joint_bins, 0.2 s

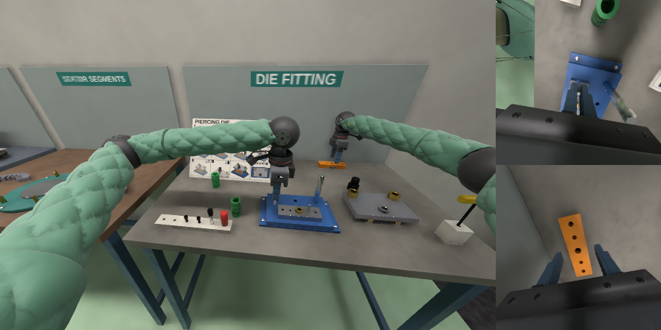R joints 96 32 -97 56 -84 89 -68, 1032 -327 55, 0 0 -100, -100 -3 0, 60. L joints 91 30 -79 122 96 -100 5, 587 -8 121, 0 1 -100, 100 5 0, 6. Torso joints 534. Base. Camera 155 13 470, 86 14 -49, 16 -99 0

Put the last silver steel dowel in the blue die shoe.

128 128 128 128 128 128 128 138 128 115 125 119 125 130 132 0 129 128 128 128
